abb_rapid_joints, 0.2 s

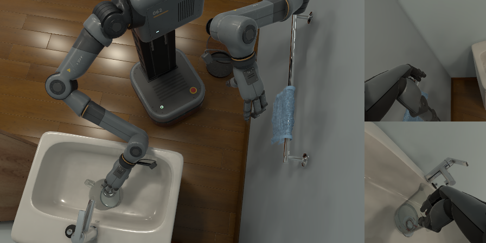R joints 19 69 -44 103 11 -93 101, 533 -502 114, -3 -37 -93, 45 -83 32, 11, tips 17 32 124, 25 59 125, 6 59 125, -13 57 121. L joints 95 45 -54 107 71 -102 77, 552 -13 487, 0 0 -100, -100 0 0, 96, tips 17 13 122, 29 -106 124, 6 -107 125, -18 -107 121. Torso joints 595. Camera 719 -315 1263, -24 15 -96, 50 87 1
T_ROB_R: MoveAbsJ [19.1,69.4,-43.7,102.9,11.4,-92.6,100.5], vmax, fine, tool0;
T_ROB_R: g_MoveTo 10.9;
T_ROB_R: Set_thumb [17.0,31.6,124.0];
T_ROB_R: Set_index [24.6,59.2,124.9];
T_ROB_R: Set_middle [5.6,58.8,124.9];
T_ROB_R: Set_ring [-13.4,56.9,121.4];
T_ROB_L: MoveAbsJ [95.4,44.5,-54.0,106.8,71.4,-102.3,77.1], vmax, fine, tool0;
T_ROB_L: g_MoveTo 96.0;
T_ROB_L: Set_thumb [16.8,12.6,122.0];
T_ROB_L: Set_index [29.1,-105.9,123.5];
T_ROB_L: Set_middle [5.6,-106.9,124.6];
T_ROB_L: Set_ring [-18.0,-107.0,121.0];
Set_torso [595.4];

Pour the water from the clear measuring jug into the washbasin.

T_ROB_R: g_MoveTo 4.2;
T_ROB_R: Set_thumb [17.0,32.6,123.9];
T_ROB_R: Set_index [23.6,53.2,124.9];
T_ROB_R: Set_middle [5.6,52.8,124.9];
T_ROB_R: Set_ring [-13.4,51.9,120.4];
